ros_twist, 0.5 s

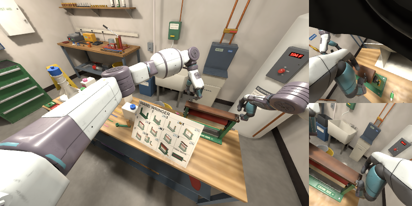R 590 -402 283, 1 2 -100, 97 -23 0, 14, tips 23 34 132, 26 84 135, 9 54 93. L 703 -147 284, 1 -1 -100, 80 60 0, 16, tips 24 -33 133, 25 -84 135, 8 -54 93. Base. Camera 140 13 728, 71 12 -69, 16 -99 0

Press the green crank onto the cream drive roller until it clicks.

right_twist: {linear: {x: -0.002, y: 0.000, z: 0.001}, angular: {x: 0.00, y: 0.00, z: 0.00}}
right_gripper: {position: 0.016}
right_thumb: {thumb_x: 0.000, thumb_y: 0.000, thumb_z: 0.000}
right_index: {index_x: 0.000, index_y: 0.000, index_z: 0.000}
right_middle: {middle_x: 0.000, middle_y: 0.000, middle_z: 0.000}
left_twist: {linear: {x: 0.001, y: 0.000, z: 0.001}, angular: {x: 0.00, y: 0.00, z: 0.00}}
left_gripper: {position: 0.016}
left_thumb: {thumb_x: 0.000, thumb_y: 0.000, thumb_z: 0.000}
left_index: {index_x: 0.000, index_y: 0.000, index_z: 0.000}
left_middle: {middle_x: 0.000, middle_y: 0.000, middle_z: 0.000}
cmd_vel: {linear: {x: 0.000, y: 0.000}, angular: {z: 0.000}}
